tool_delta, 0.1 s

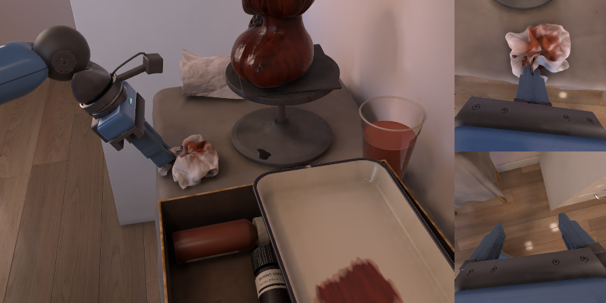R -329 394 92, 49 87 -4, 8 -10 -99, 94. L -130 519 713, 51 86 8, 9 3 -99, 3. Camera 540, -3 59 81, 100 5 0

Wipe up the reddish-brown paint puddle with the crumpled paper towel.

R500500500 L505491505501500499503
